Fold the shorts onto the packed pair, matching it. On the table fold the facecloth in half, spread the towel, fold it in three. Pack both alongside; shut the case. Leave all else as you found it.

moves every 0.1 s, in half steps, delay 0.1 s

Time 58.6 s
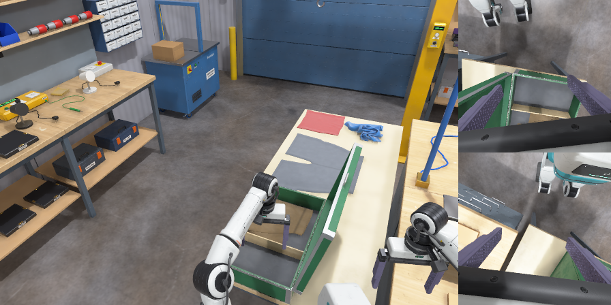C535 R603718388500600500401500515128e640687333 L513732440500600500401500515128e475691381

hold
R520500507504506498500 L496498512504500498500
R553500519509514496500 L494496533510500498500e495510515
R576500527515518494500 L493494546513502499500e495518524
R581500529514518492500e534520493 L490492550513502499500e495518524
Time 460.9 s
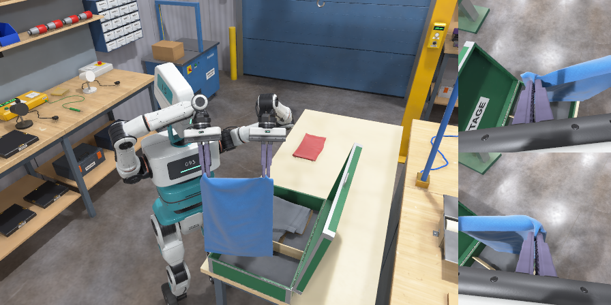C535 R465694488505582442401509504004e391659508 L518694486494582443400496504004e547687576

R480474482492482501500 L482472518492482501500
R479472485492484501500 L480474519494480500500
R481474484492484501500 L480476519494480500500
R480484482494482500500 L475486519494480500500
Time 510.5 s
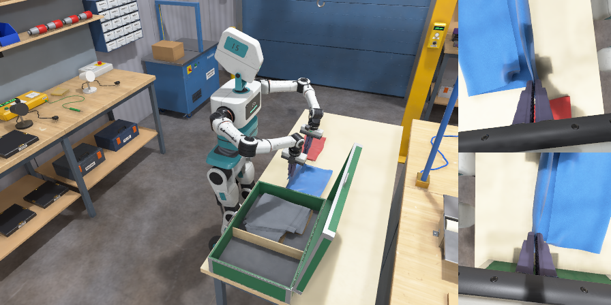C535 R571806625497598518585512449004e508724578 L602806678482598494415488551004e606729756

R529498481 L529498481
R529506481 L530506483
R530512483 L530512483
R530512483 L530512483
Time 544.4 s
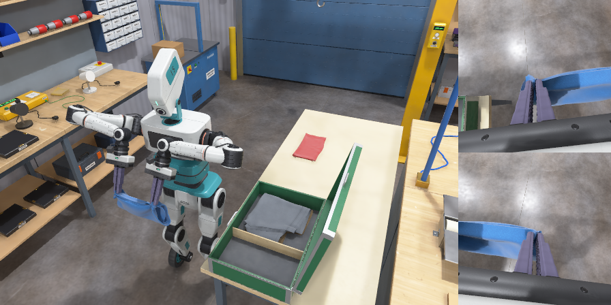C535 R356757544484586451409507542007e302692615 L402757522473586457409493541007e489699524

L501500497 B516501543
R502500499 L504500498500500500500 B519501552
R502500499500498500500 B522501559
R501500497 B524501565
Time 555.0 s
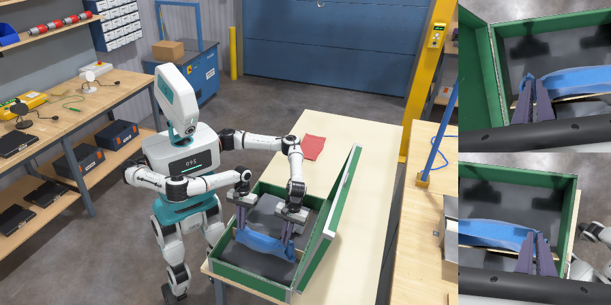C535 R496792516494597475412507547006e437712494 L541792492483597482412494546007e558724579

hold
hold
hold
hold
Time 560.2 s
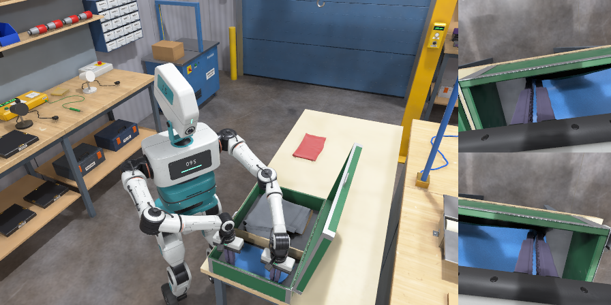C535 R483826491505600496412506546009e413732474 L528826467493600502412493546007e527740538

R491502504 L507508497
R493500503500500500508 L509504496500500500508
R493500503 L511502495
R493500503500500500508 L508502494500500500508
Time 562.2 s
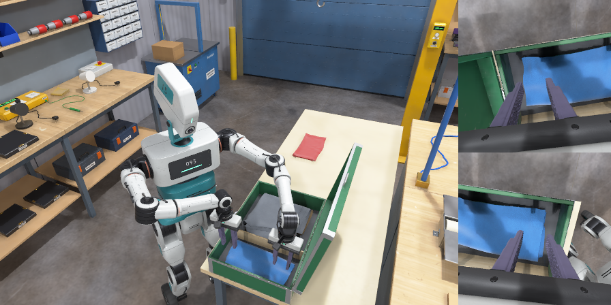C535 R483799500506600497412507547045e410718473 L536799472494600503412493546045e536726544

R516450528e519474514 L512448530
R515450526 L511448528
R515448526 L511450528
R516448528 L513450527
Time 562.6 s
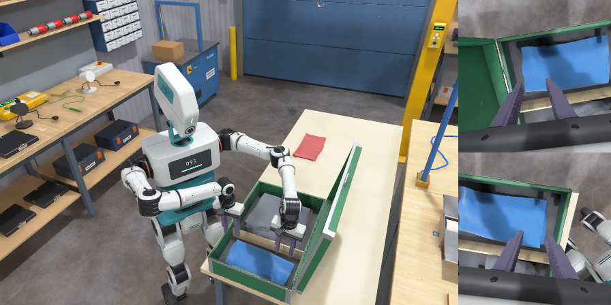C535 R486788506506600497412507546045e414712476 L539788478495600503412494547045e542720550

R516450528 L514450529
R513454527 L511454528
R508472514 L507470517
R503490503
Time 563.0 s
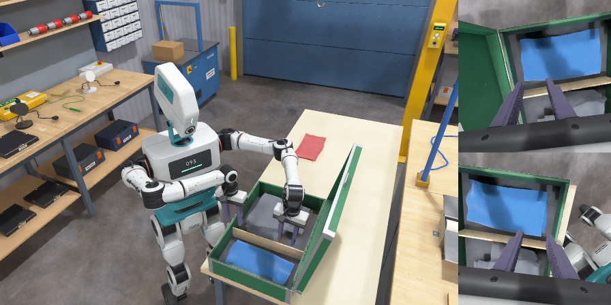C535 R489777512506600497412507546045e418706480 L542778484495600503412494547045e546715556

hold
hold
hold
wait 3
L498500501
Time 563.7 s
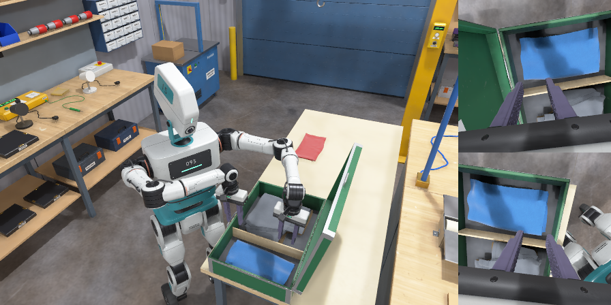C535 R489777512506600497412507546045e418706480 L542777484494600504412493547045e546714557

hold
hold
hold
R475498491500486500500 L483498516498486501500
R450496479497472499500 L464494534498472501500
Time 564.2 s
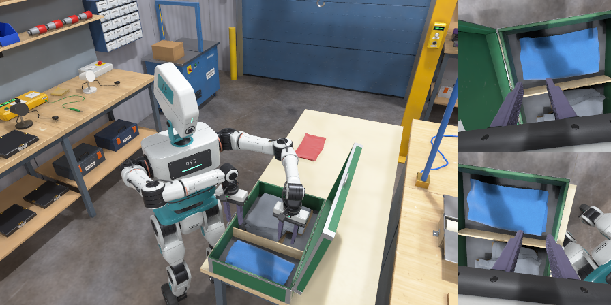C535 R489777512506600497412507546045e418706480 L541777484494600504412493547045e546714557

R440494475497468499500 L456492540498466501500
R442492474498468501500 L455494538498466501500
R442494474496468502500 L458494539498468501500
R442496474496468502500 L458494539498468501500e515486535
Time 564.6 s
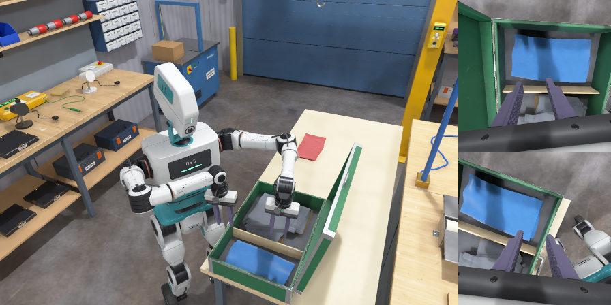C535 R478776507508600497404508526045e406706474 L533776492494600500403494525045e551713566

R442494474498468501500 L455494538499466503500
R442494474498468501500 L455492538499466503500
R448496474498468501500 L451492538498468501500
R455494475496468502500 L445494540498468501500
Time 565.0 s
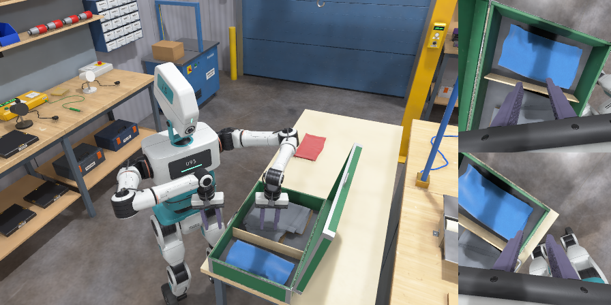C535 R465775501509600497400509501045e392707470 L523775500494600497400494501045e554710573

R458494476496468502500 L441494540499468503500
R459494474498468501500 L440494538499466503500
R457496474499468503500 L440494538500466500500
R457496474496468502500 L440494538500468500500e494478502
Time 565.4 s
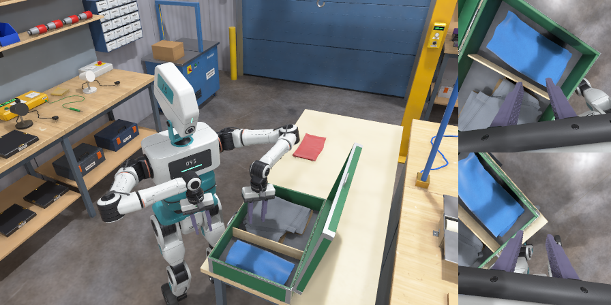C535 R455773496510599497403509476045e380709468 L511773509495600493403493476045e555708577

R460494476496468502500 L440492538498468501500
R460494477498470501500 L444494538499470503500
R475498487500482500500 L466496523499480503500
R491500495
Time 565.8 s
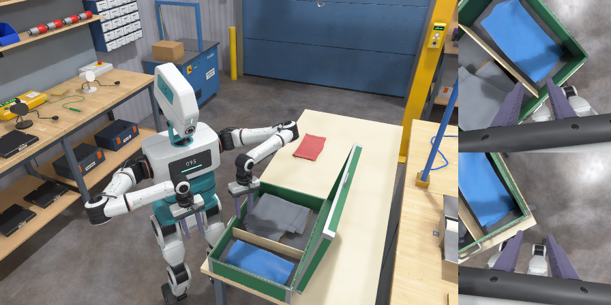C535 R446772491510599497412507454045e369711468 L498772518497599490412493454045e554704577

R502500499
hold
hold
hold
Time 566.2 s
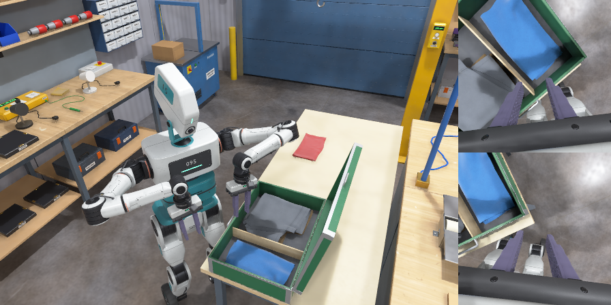C535 R445772490510599498413507452045e367711468 L497772518497599490413492451045e554703577

B499500498
B496500491
B493500481
B489500471
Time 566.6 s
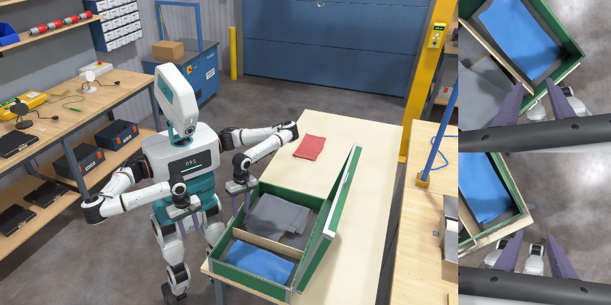C535 R443772490510600497412507453045e366711469 L495772518496599491412492453045e553703576

L497500499 B485501462
R498500501 B482501454
L498500501 B479501446
R498500501 B476501439
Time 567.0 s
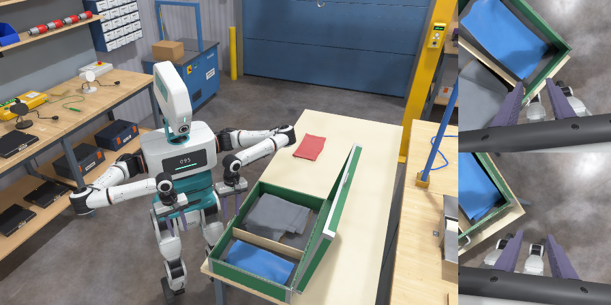C535 R428772495509600496407507465045e351711482 L484772516495599491407492464045e549703567

B474502433
R498498501 B472502428
B470502424
B469502422
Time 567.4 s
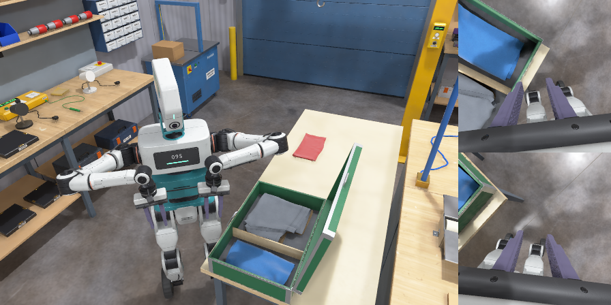C535 R405772507508599494401507485045e327712510 L463772516494599492402492484045e538703553

B469502420
L500500500 B469502420
B470502421
B471502424
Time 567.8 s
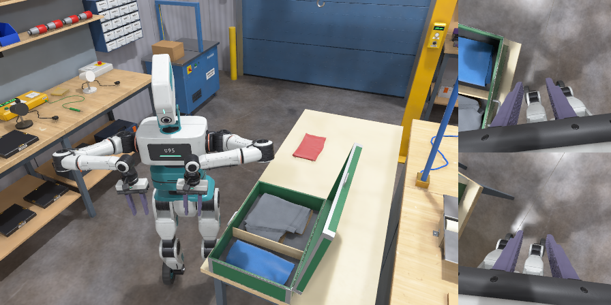C535 R382772527507599492401508509045e307711548 L440772522492600494401493508045e522703539

B472502427
B473502432
B476502438
B479501445
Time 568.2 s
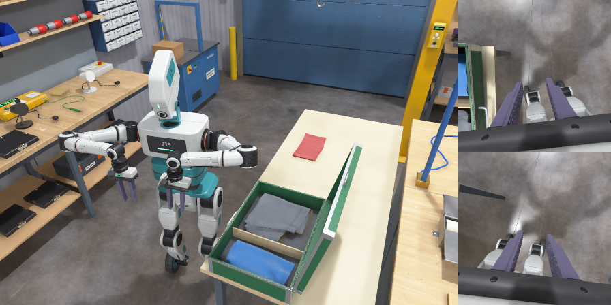C535 R366772549505599491405508530045e297711587 L422772531491600496405493530045e505703530

B482501452
B485501461
L502500499 B488500470
B492500479
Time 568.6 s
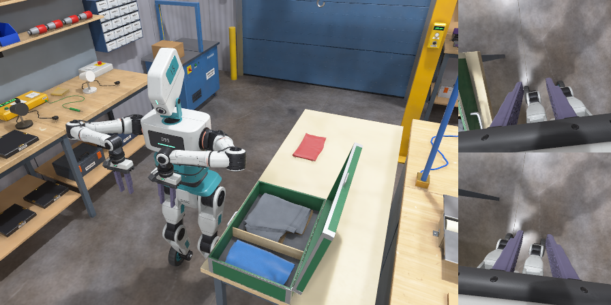C535 R359772565504599490410508543045e296711613 L412772539490599497410493542045e493703526

R501502497 B496500489
L502500499 B497500497
B495500500
B490500500
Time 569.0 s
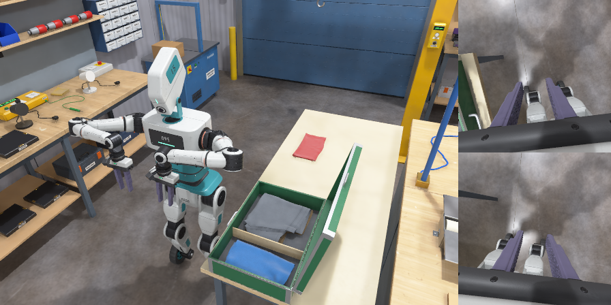C535 R358772568504599491411507546045e296712621 L410772541490599498411492545045e490703526

R501498502 B484500500
B478500500
B472500500
B467500500
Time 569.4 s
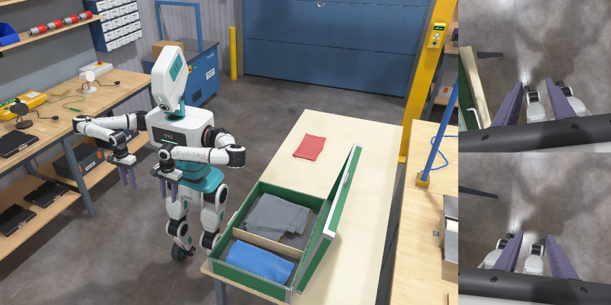C535 R361772575504600491411507546045e299711626 L414772548490599498411492545045e493703532

B463500500
B458500500
L500500500 B454500500
B450500501
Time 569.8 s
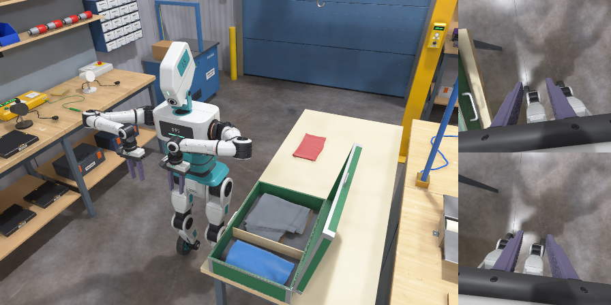C535 R369772590503600491411507546045e307711640 L421772563490599498411492545045e500703546

B446500501
B442500500
B438500500
B435500500
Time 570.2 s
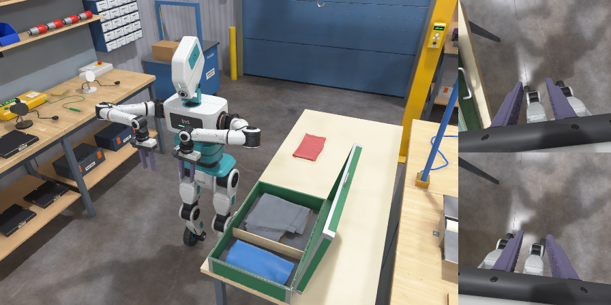C535 R380772612503600491411507546045e317711661 L433772585490599498411492545045e511703567

B433500500
B432500500
B430500501
B428500501
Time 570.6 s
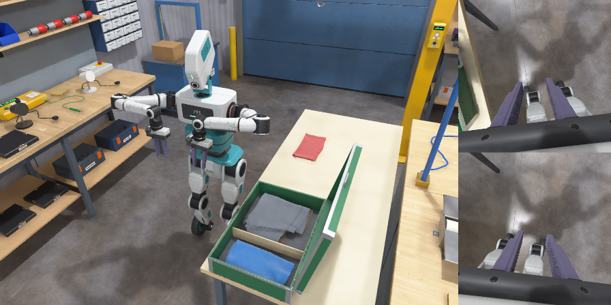C535 R394772638503599491411507545045e331711687 L446772611490599497411492545045e524703593

B427500500
B426500500
B426500501
B427500501
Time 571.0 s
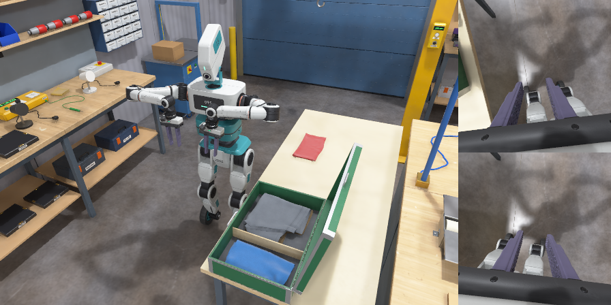C535 R408772667503599491411507545045e345711716 L461772640490599497411492545045e539703622

B428500500
B429500500
B430500500
B432500500
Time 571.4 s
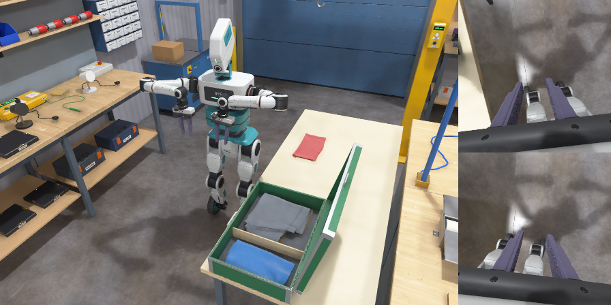C535 R423772695503599491411507545045e360711744 L475772668490599497411492544045e554703650

B435500500
B438500501
B441499501
B444500500
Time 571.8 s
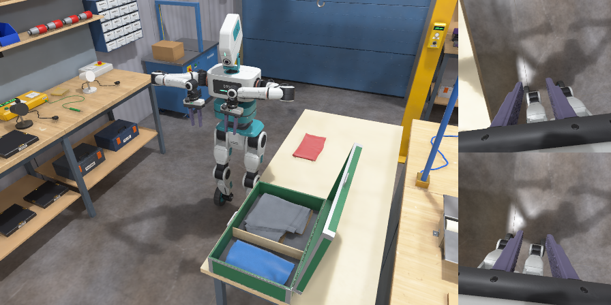C535 R436772720503599491411507545045e373711769 L488772693490599497411492544045e567703676

B448500500
B452500500
B457500500
B461500500
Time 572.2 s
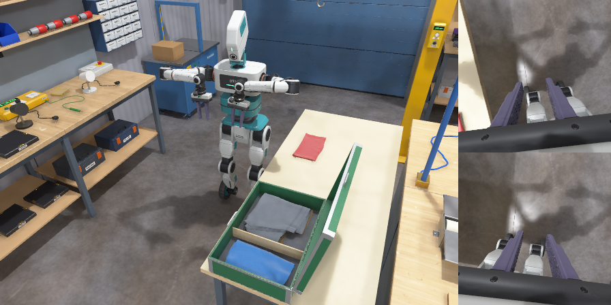C535 R446772740503599490411507545045e383711790 L498772713490599497411492544045e577703697

B466500501
B471500501
B477500500
B482500500
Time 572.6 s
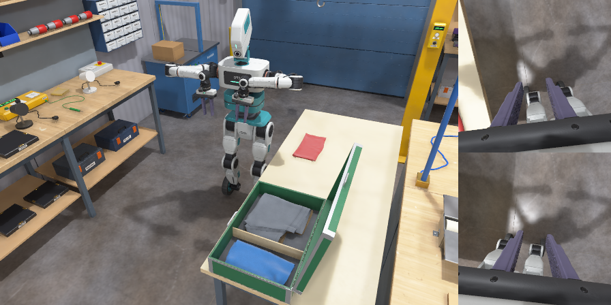C535 R452772753503599490411507545045e390711804 L505772726490599497411492544045e584703711

B487500500
B493500500
hold
hold
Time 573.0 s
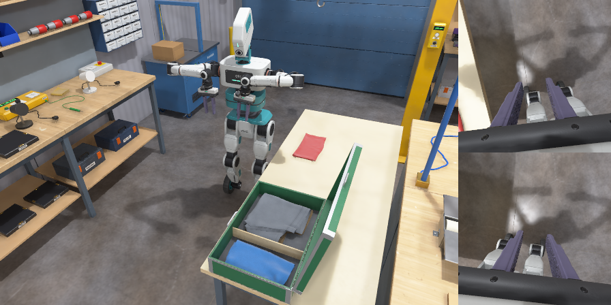C535 R454772757503599490411507545045e393711809 L507772730490599497411492544045e587703716

hold
hold
hold
hold
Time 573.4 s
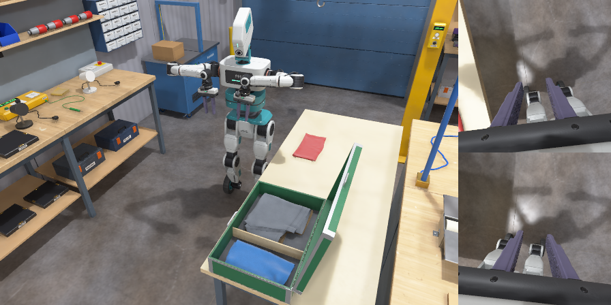C535 R454772757503599491411507545045e393711809 L507772730490599497411492544045e587703716

hold
B501500503
B502500508
B503500515
B504500522
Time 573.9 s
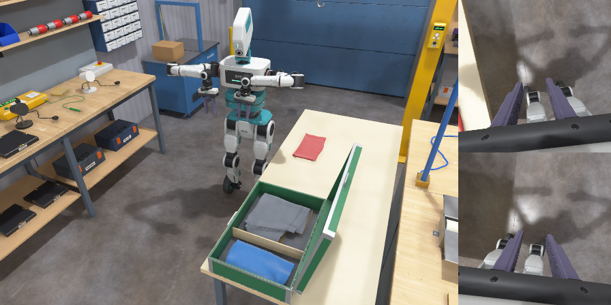C535 R455772755504599491410507543045e393711807 L508772729490599497410492543045e588703716

B506500529
L502500499 B507500536
R501500497 B509500542
B510501547
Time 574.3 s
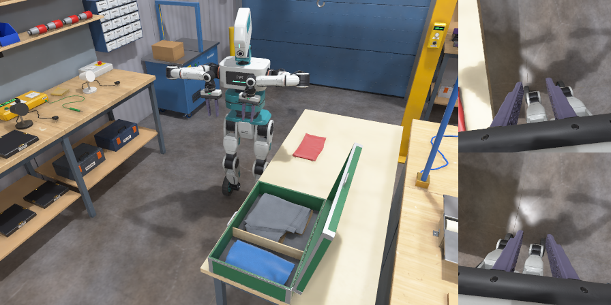C535 R461772747505599491407507535045e394711794 L516772726491599496406492534045e596703720

B511501553
B511501558
B512501563
B514501568
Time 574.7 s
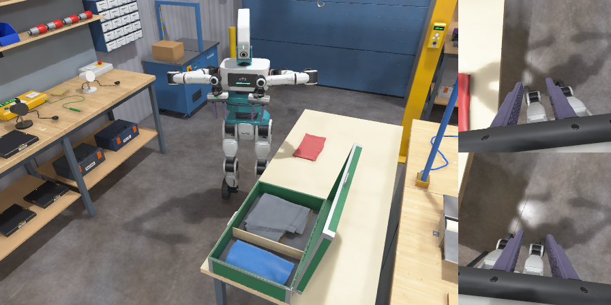C535 R474772733506600492402507519045e399711770 L531772722491599495402492518045e610703729

B515500572
L502500499 B515501575
B515501577
R503500501 B516501580
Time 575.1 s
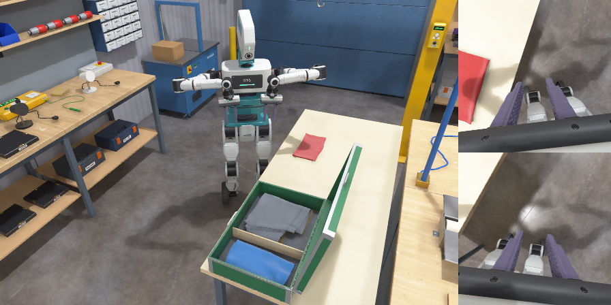C535 R493772719508600494400507497045e412711739 L552772721493599493400492496045e627704745

B517501582
B517502583
B517502583
B517501584
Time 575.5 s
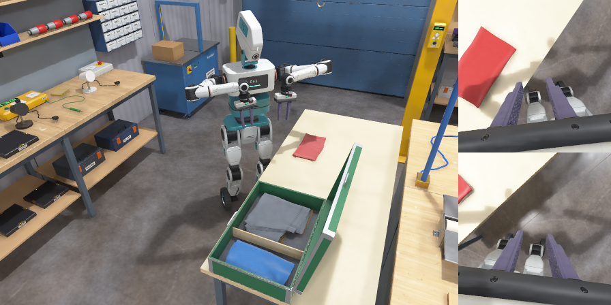C535 R518772708509600496404507472045e434711708 L575772725495599491405492471045e641704767

B517501583
B516501582
B516501580
B516501579
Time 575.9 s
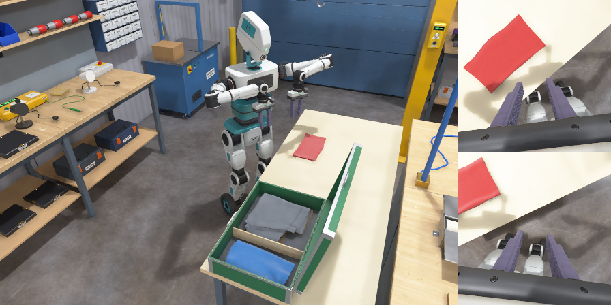C535 R545772705510600498414507449045e464711683 L596772735497599490415492448045e650704792

B515501576
B514501572
B514501568
B513501564
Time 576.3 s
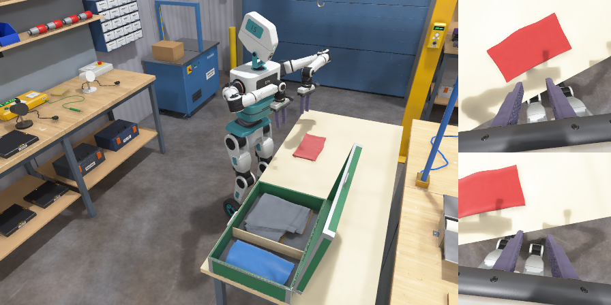C535 R570772707510600500428507431045e497711667 L612772748499599490429492430045e652704817

B512501559
B511500554
B510500549
R497500499 L499500498 B509500543
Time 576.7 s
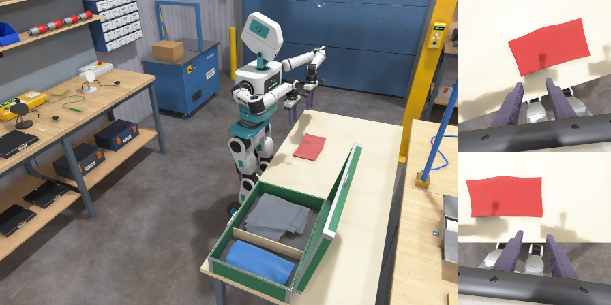C535 R588772713510600502442507419045e524711661 L622772761501599490442492419045e649704836

B507501536
B506500530
B505500523
B503500517
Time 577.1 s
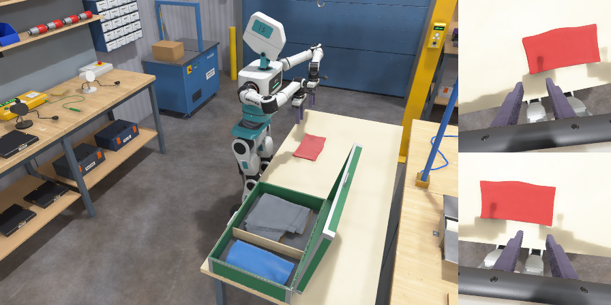C535 R598772718509600503451507413045e542711659 L627772769502599490451492413045e646704848

R499500498 L499500498 B502500510
hold
hold
hold
